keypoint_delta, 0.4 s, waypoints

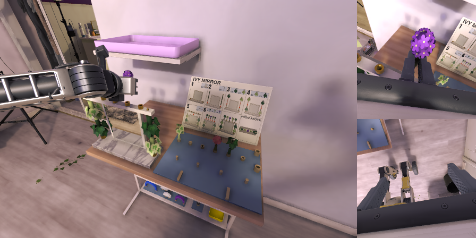R 405 103 129, 0 100 0, 93 0 -36, 110. L -169 209 493, 11 44 89, 99 0 -12, 8. Base. Head 21 35. Camera 515, 0 57 82, 100 0 0

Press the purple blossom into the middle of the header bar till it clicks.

R499500501 L438500502497501499506502498 B500500500 E500500
